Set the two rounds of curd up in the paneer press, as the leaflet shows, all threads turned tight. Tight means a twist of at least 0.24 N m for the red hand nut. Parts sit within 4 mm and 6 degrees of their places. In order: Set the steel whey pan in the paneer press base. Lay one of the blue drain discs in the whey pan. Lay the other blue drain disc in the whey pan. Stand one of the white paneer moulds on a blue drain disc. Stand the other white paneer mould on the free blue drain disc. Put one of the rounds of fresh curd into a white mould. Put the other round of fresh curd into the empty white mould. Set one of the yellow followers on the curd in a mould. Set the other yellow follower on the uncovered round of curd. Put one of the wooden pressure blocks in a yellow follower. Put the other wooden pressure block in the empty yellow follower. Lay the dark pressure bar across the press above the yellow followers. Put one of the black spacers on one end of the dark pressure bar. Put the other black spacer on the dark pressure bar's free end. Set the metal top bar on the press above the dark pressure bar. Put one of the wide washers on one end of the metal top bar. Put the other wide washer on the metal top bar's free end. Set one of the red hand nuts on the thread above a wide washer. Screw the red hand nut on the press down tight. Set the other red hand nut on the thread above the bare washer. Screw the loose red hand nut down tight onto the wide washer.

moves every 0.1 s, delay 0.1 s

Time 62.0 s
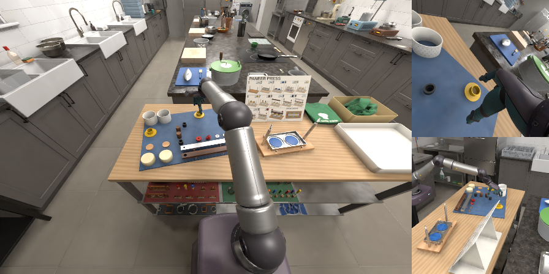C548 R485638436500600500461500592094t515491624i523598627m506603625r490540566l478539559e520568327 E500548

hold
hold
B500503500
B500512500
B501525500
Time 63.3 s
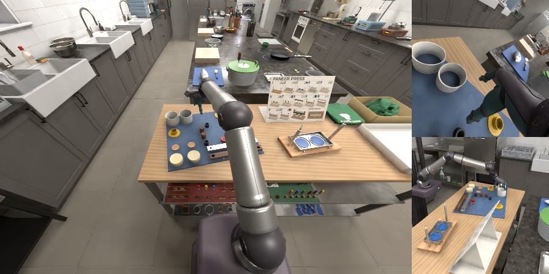C548 R485638436500600500461500592094t515491624i523598627m506603625r490540566l478539559e521568327 E500548

B501540501
B501529501
B501516500
hold
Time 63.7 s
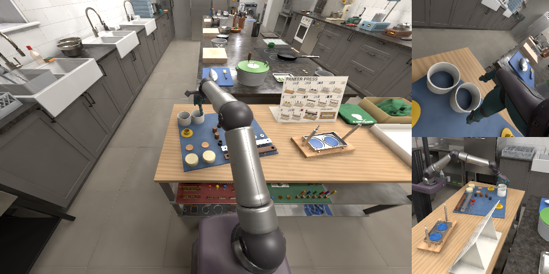C548 R486637436501600500461500592094t515491624i523598627m506603625r490540566l478539559e522568327 E500548

hold
hold
hold
hold
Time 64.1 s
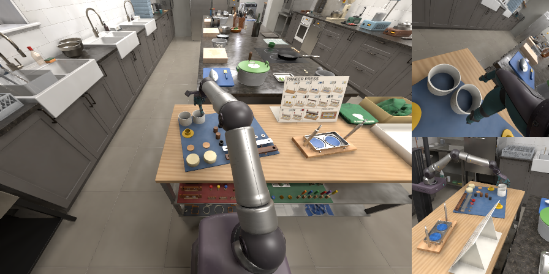C548 R486637436500600500461500592094t515491624i523598627m506603625r490540566l478539559e520568327 E500548

hold
hold
R501503498
R502507497
R502511497
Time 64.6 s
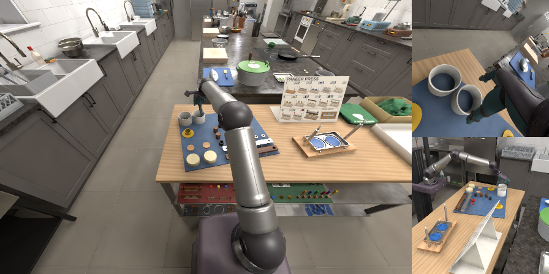C548 R485638436500600500461500592094t515491624i523598627m506603625r490540566l478539559e520568327 E500548

R502511496
R502508497
R501504498
hold
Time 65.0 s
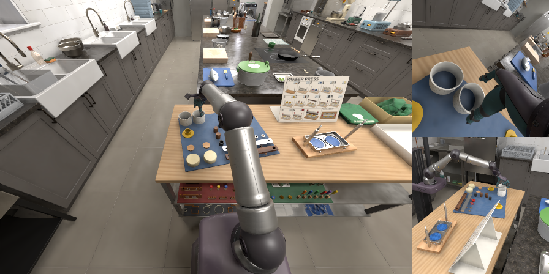C548 R486641435500600500461500592094t515491624i523598627m506603625r490540566l478539559e521568327 E500548

hold
hold
hold
R501503499
R501507499
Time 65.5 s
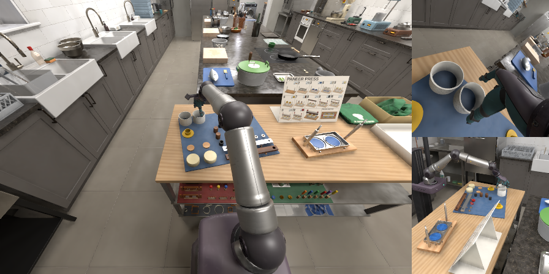C548 R486642435500600500461500592094t515491624i523598627m506603625r490540566l478539559e521568328 E500548

R501514499
R501518499500500501500t500505500i500501499m500495500
R501518499i500501499
R501515499t500505500i500502499m500495500
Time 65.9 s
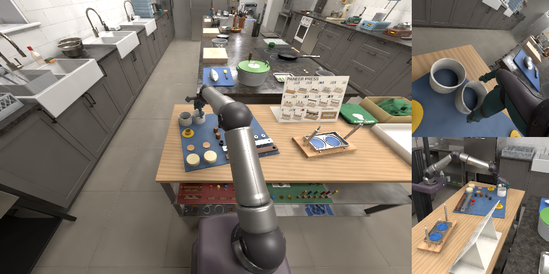C548 R485646435500600500461500592092t515493624i523597627m506602625r490540566l478539559e521569328 E500548

Rt500505500i501503498m500495500
R501505499t500503500i501508498m500495500
Rt500501500m500495500
Rt500502500m500499500
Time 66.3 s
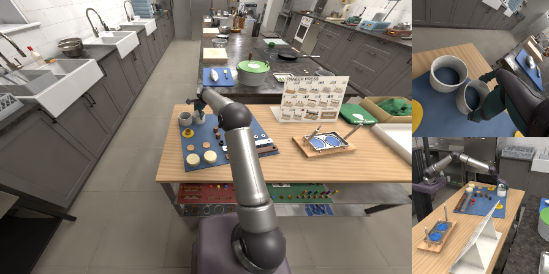C548 R485649435500600500461500592085t515498624i524600626m506595625r490540566l478539559e521571329 E500548

Rt500510501i500499500m500497500r500500499l501500499
Rt500518501i499493502m500493500r500500497l501500497
Rt500522501i499491502m500490500
Rt500518501m500488500r500500497l501500497
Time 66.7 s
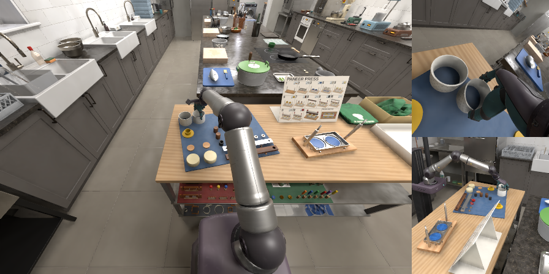C548 R485650435500600500461500592081t515501624i523599626m506596625r490540564l479539557e521571329 E500548

R501498499t500519500m500486499r500500497
R501493499l500500498
R503486498r500500497l500500498
R513475495501501500500l500500498
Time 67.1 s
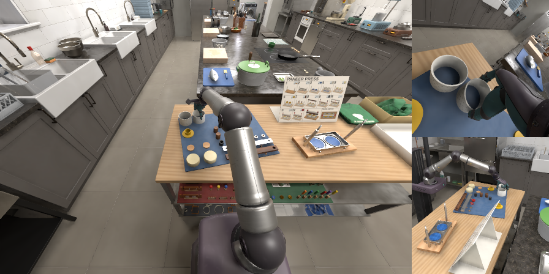C548 R486649435500600499461500592080t515502625i523597627m506595625r490540560l479539555e521571329 E500548

R526467491
R543466485500502500500r500501498l500501498
R555469481500503500500
R563475478500503500500
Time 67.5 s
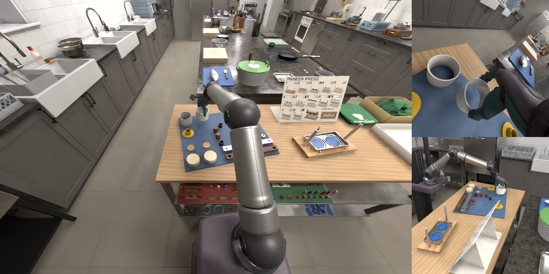C548 R494640433500600500463500593080t515502625i523597627m506595625r490540558l479540552e524565326 E500548

R566478477500503500500i500496501r500501499l500501499
R568479477500503500500
R568480477500503500500
R569480477499504500500t499519500r499501499l500501500
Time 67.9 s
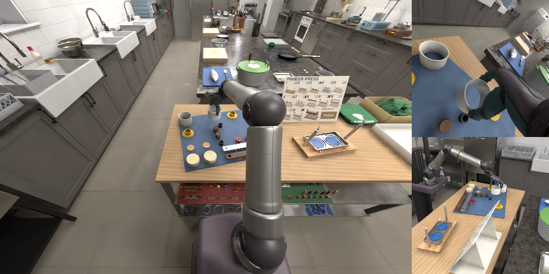C548 R514633426500600501466499594080t515502625i524598627m506595625r490541557l478541551e535555318 E500548

R568481477499504500500
R569481477499504500500
R568481477500504500500
R568480477500504500500
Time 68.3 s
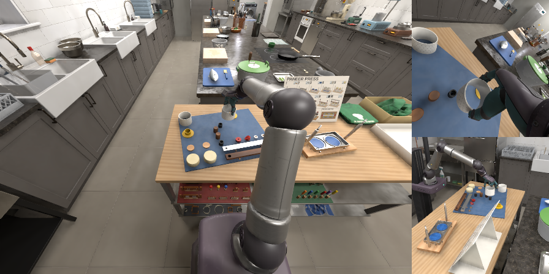C548 R536627419500600500470500595080t515502625i524598627m506595625r490542556l478542551e545549310 E500548

R568480477500504500500
R568480477500504500500
R568481477500504500500
R568481477500504500500
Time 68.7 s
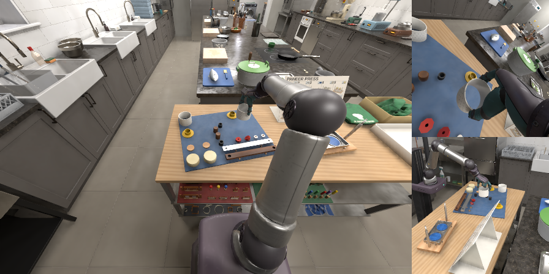C548 R558621412500600500474500597080t515502625i524598627m506595625r490542556l478542551e553545303 E500548

R568481477500504500500
R568480477500504500500
R568480476500504500500
R568480476500505500500
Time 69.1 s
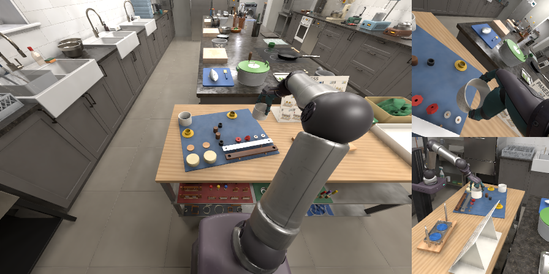C548 R579615406500600500478500598080t515502625i524598627m506595625r490542556l478542551e559544298 E500548

R568481476500505500500
R567481477499504500500
R567481477499504500500
R567481477500504500500
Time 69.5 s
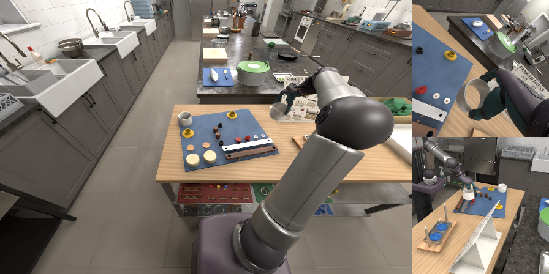C548 R601609399500600500483500599080t515502625i524598627m506595625r490542556l478542551e566545295 E500548

R568481476500504500500
R568481476500504500500
R567481477500504500500
R567482477500504500500
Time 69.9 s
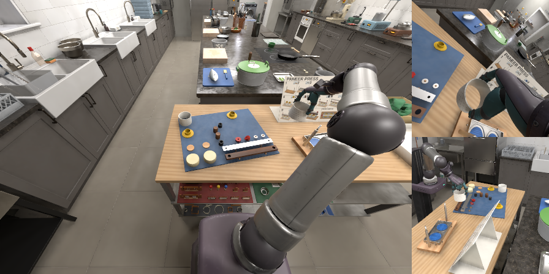C548 R622603392500600500488500599080t515502625i524598627m506595625r490542556l478542551e574549295 E500548

R567484476500504500500
R568488476500505500500
R568494476500505500500
R564505477500505500500
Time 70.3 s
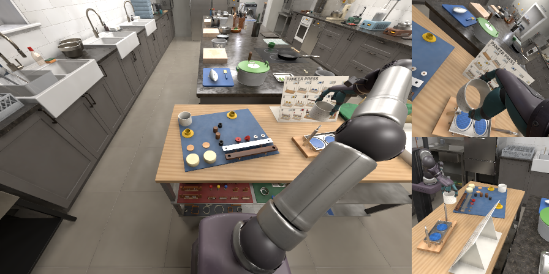C548 R644599385499600500492500600080t515502625i524598627m506595625r490542556l478542551e585557297 E500548

R556519480500504500500
R540537485500504499500
R523552491500503499500
R509562495500503499500
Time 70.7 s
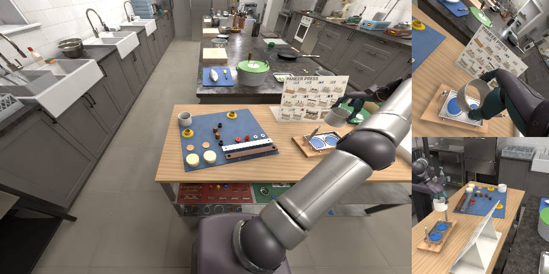C548 R661606379499600500497500600080t515502625i524598627m506595625r490542556l478542551e597571300 E500548

R502567497
R500567498
R499562498
R498548499
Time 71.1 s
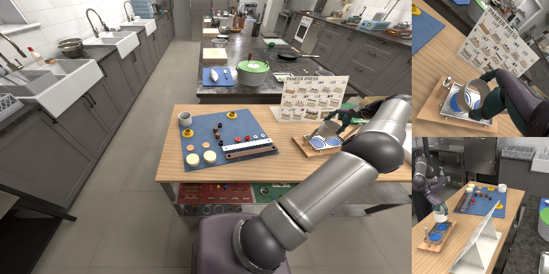C548 R663627379499600500499500600080t515502625i524598627m506595625r490542556l478542551e597570297 E500548

R498534498
R498518499t501518500m500486500r500501500e500503503
R499508499
hold
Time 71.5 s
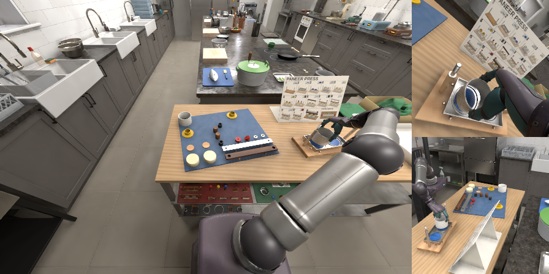C548 R663638379500600500499500600080t515502625i524598627m506595625r490543556l478542551e599571297 E500548

hold
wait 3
R498498499
R497498499
hold
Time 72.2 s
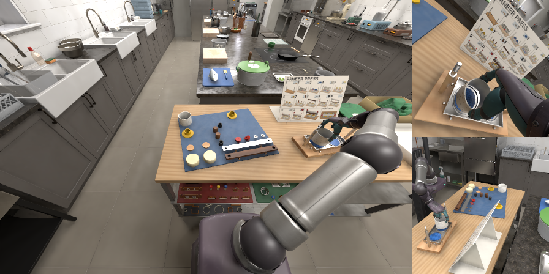C548 R663638379500600500499500600080t515502625i524598627m506595626r490543556l478542551e598571297 E500548

hold
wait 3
R499501499
R499503498
R499505498
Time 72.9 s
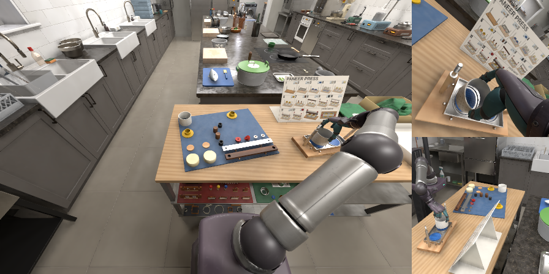C548 R662638379500600500499500600080t515502625i524598627m506595626r490543556l478542551e598571297 E500548

R499505498
R499505498t499518500
R499505498
R499506498
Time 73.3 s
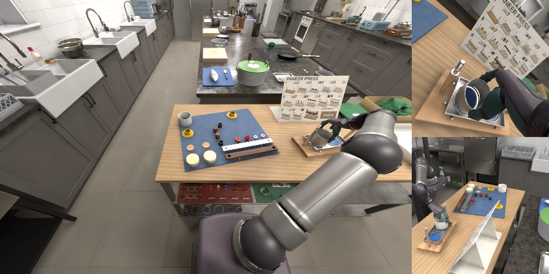C548 R662640379500600500499500600080t515502625i524598627m506595626r490543556l478542551e598571297 E500548

R499506499
R499506499
R499506499
R499506498
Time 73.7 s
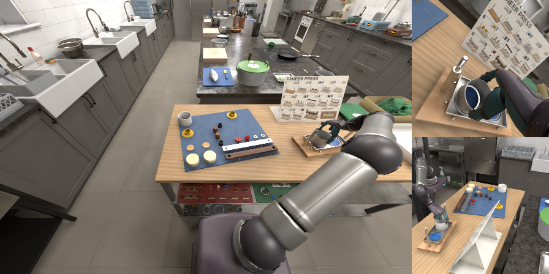C548 R662643378500600500499500600080t515502625i524598627m506595626r490543556l478542551e599572297 E500548

R499505498
R499505499
R499504499
hold
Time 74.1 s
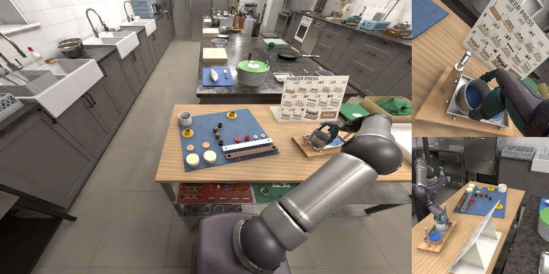C548 R662644378500600500499500600080t515502625i524598627m506595626r490543556l478542551e599572297 E500548

R499499499
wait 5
Rt500516500i500497501m501488500
Rt500506500i500499500m500495500
Rt500499500i500501500m500501500
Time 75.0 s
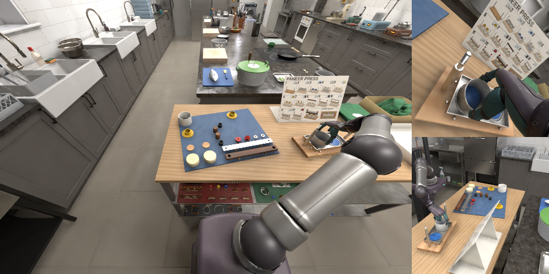C548 R662645378500600500499500600081t515501625i524599627m506596626r490543556l478542551e599572297 E500548

Rt500498500i500502499m500503500
Rt500496500i500503499m500505500
Rt500492500i500505499m500506500r500499502l501498502
Ri500507498r500498506l500499503
Ri500506498r500499505l501498505
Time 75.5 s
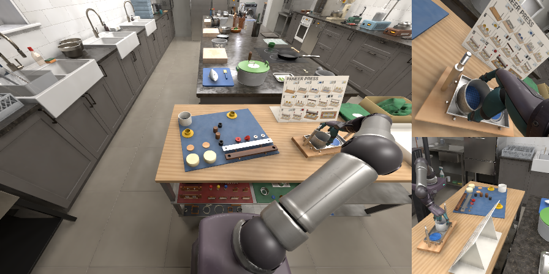C548 R662645378500600500499500600091t514494624i524600626m506601626r490543557l478541552e599572297 E500548

R499498499i500502499l500499504
R499492499i500497501r500500502l500500502
R499484499r500500502l500500502
R499468499r500500502
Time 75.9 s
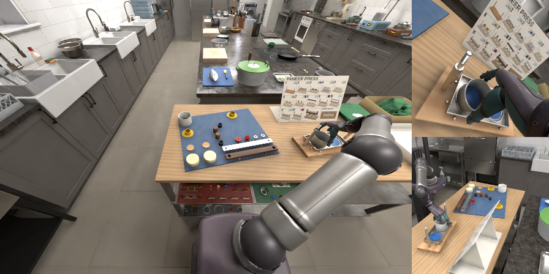C548 R662644378500600500499500600096t514491624i524605625m506603626r490541562l478540557e599572297 E500548

R499454499r500500502
R497440500l501500501
R493434501r500499501
R479436505500499500500r500499501l501500501
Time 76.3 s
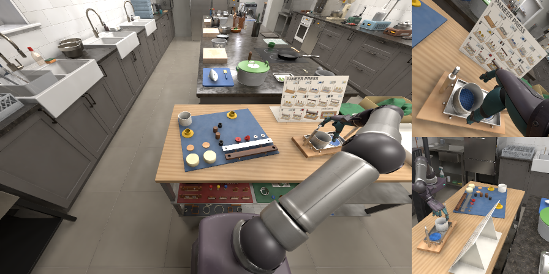C548 R662632378500600500499500600096t514491624i524602625m506603626r490541565l478540558e597569297 E500548

R463445509500498500500
R447460513500497500500r500500501l500499501
R437475515500496500500
R430489517500496500500
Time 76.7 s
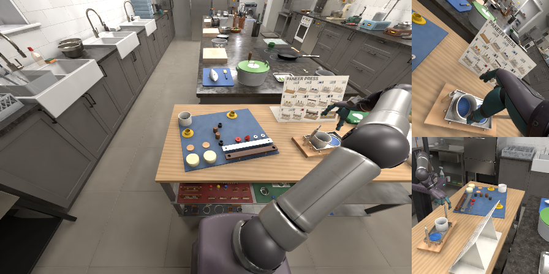C548 R653614381500600500498500600096t514491624i524602625m506603626r490540566l479539559e590561296 E500548

R428499517500496500500
R427504518500496500500
R427507517500496500500
R428508518500496500500
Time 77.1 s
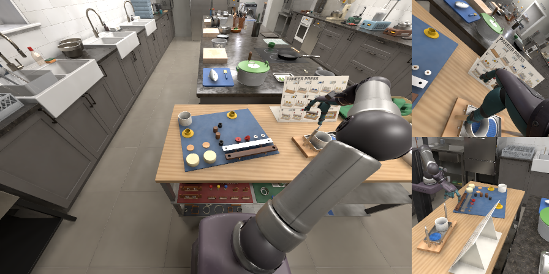C548 R632612387500600500493500600096t514491624i524602625m506603626r490540566l479539560e578551294 E500548

R428509517500496500500
R428509518500496501500
R428509517500496500500
R428508518500496500500
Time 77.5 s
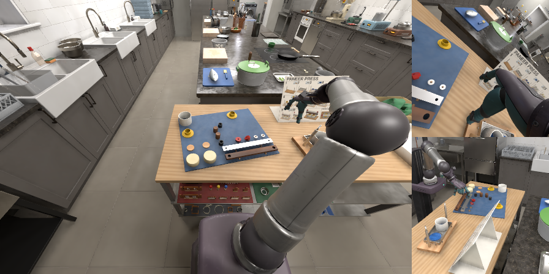C548 R612615392500600500490500599096t514491624i524602625m506603626r490540566l479539560e569545293 E500548

R428508517500496500500
R428508518500496500500
R428509518500495500500
R428509518500495500500
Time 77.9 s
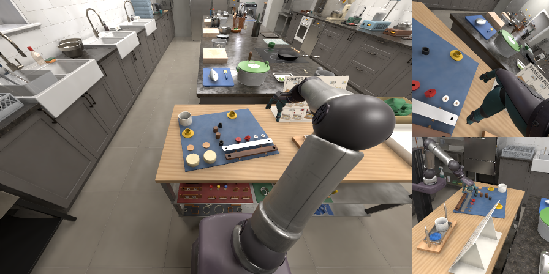C548 R589618398500600500485500599096t514491624i524602625m506603626r490540566l479539560e561542294 E500548

R429509517500495500500
R429508517501496500500
R429509517501496500500
R428508518501496500500
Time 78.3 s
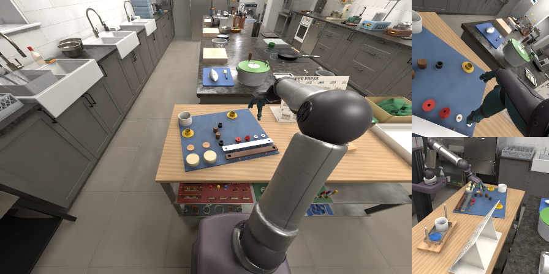C548 R566621404500600499480501598096t514491624i524602625m506603626r490540566l479539560e554542296 E500548

R428509518500496500500
R428509518500495501500
R429509518500495501500
R429509518500496500500
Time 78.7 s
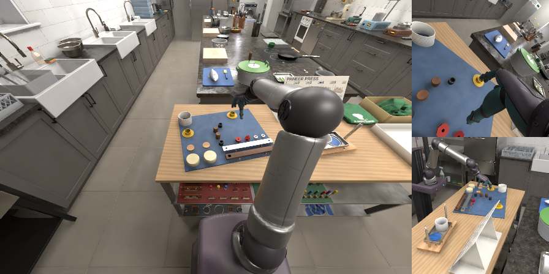C548 R541624410500600500475500597096t514491624i524602625m506603626r490540566l479539560e547543301 E500548

R429509518501496500500
R429509517501496500500
R429508517501496500500
R429508518500496500500
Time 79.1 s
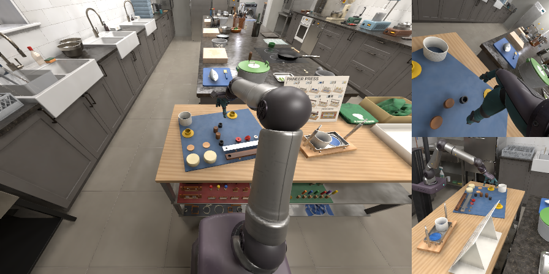C548 R521627416500600500471500596096t514491624i524602625m506603626r490540566l479539560e538546308 E500548

R429509518500496500500
R429509518500496500500
R429509517
R429510517501497500500
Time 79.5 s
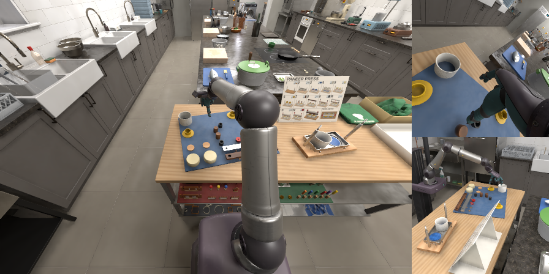C548 R495631422500600499466501594096t514491624i524602625m506603626r490540566l479539560e527553315 E500548

R431511517501497500500
R435515516501497501500
R444519514501497501500
R460521510
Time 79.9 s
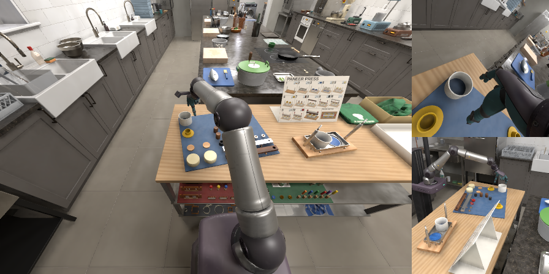C548 R476634427501600500464501593096t514491624i524602625m506603626r490540566l479539560e515563322 E500548

R476519505
R489513502
hold
R499502499500500500500
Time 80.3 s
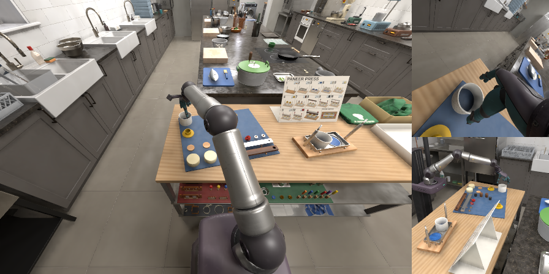C548 R463641431500600500462500592096t514491624i524602625m506603626r490540566l479539560e510571326 E500548

hold
hold
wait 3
R502499499
R503499499
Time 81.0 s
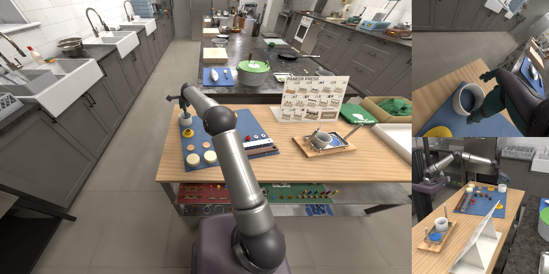C548 R462641431500600500462500592096t514491624i524602625m506603626r490540566l479539560e509571326 E500548

hold
hold
hold
R501502498
R501506497500499500500
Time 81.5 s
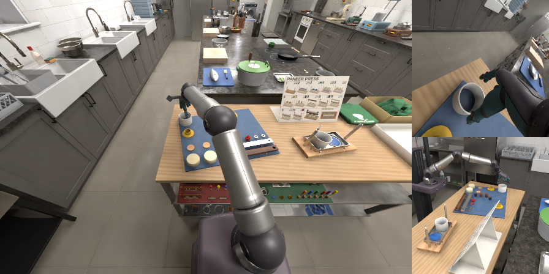C548 R463641431500600500462500592096t514491624i524602625m506603626r490540566l479539560e509571326 E500548

R501514497
R501519497t501506501i500496500m500496500
R501520498
R500516498t500505500i500496500m500496500
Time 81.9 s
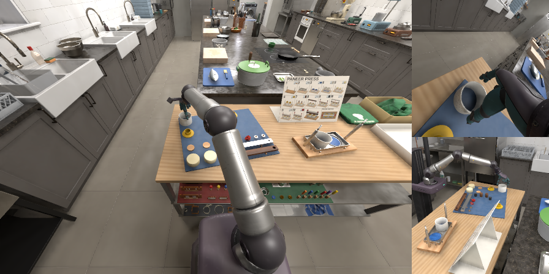C548 R463645430500600500461500592094t515493624i524601626m506602626r490540566l479539560e509572327 E500548

Rt500503500i500496500m500496500
Rt500503500i500496500m500496500
R501501499t500504500i500496500m500496500
Rt500499500i500502500m500496500
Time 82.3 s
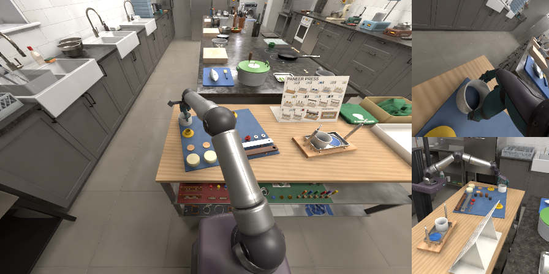C548 R462649430500600500461500592083t515498625i523596626m506597626r490540566l479539560e509573327 E500548

Rt500502500i500499500m500499500
Rt500511501i500495501m500496500r500500498l500501498
Rt501519501i500491501m500493500r500500497l501500497
Rt501520501i500491501m500491500r500500497l501501497
R501498499i499489501m500490500r500500497l501501497
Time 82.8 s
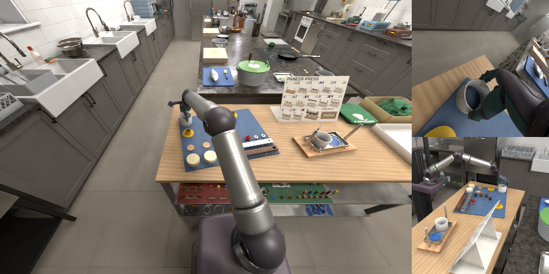C548 R462649430500600500461500592080t515500625i524595626m506595625r490540564l479539558e509573327 E500548

R501492499r500500497
R504485498t501519500r500500497l500500498
R515474495500503500500r500500497l500500498
R530467492500505500500
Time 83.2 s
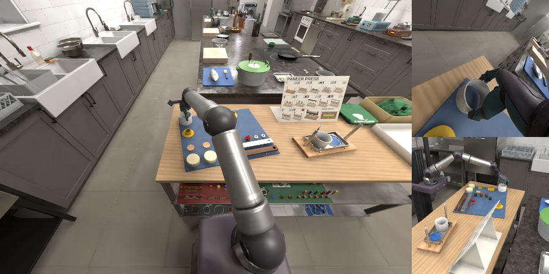C548 R463647430500600500461500592079t515500625i524594626m506594626r490540560l479540555e509572327 E500548

R548467488500507500500r500501497l500501498
R561471486500509500500
R570477484500510500500
R572480483500510500500r500501499l500501499
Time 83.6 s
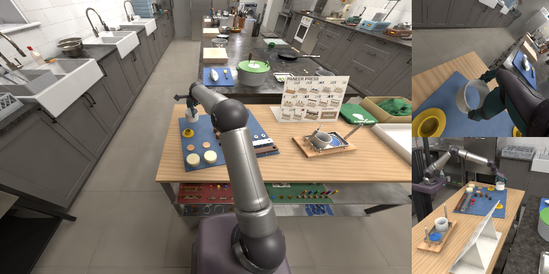C548 R477638427500600500468500595079t515500625i524594626m506594626r490541557l478541552e515563322 E500548

R573482482500510500500
R573483482500511500500
R574483482500511500500r499501499l500500499
R574483482500512500500e520479477
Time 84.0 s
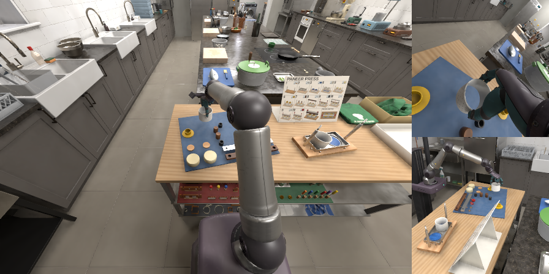C548 R500632422500600500480500598079t515500625i524594626m506594626r490542557l478542551e524552314 E500548

R574482482500512500500
R573482482500513500500
R573483482499513500500
R574483482499513500500
